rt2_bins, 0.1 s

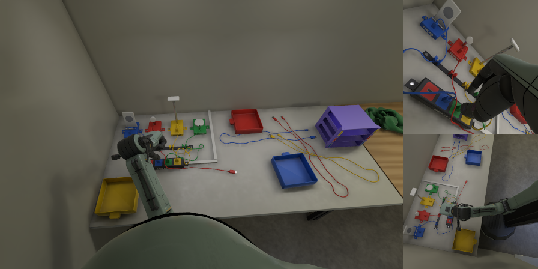R 613 29 118, -5 -21 -98, 96 -27 1, 12, tips 19 34 149, 21 78 150, 8 52 89, -13 49 80. Base. Head -17 51. Camera 103 -22 848, 59 -18 -78, -29 -96 0

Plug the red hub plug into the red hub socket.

0 127 127 132 119 131 132 229 128 128 128 128 128 128 128 128 128 128 128 128 128 128 128 128 128
